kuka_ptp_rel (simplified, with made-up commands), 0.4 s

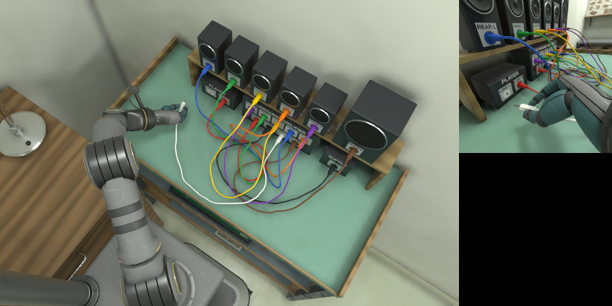R joints -51 51 3 92 104 -66 20, 494 280 65, 75 15 -65, 22 -97 4, 3, tips 13 28 104, 14 49 105, 6 37 54. Torso joints 589. Base. Camera 111 -148 1062, 32 21 -92, 56 -83 0

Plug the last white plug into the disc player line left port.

PTP_REL {A1 3.60, A2 11.90, A3 -0.38, A4 -19.23, A5 5.91, A6 -7.11, A7 -5.37}
GRIP(0.2)
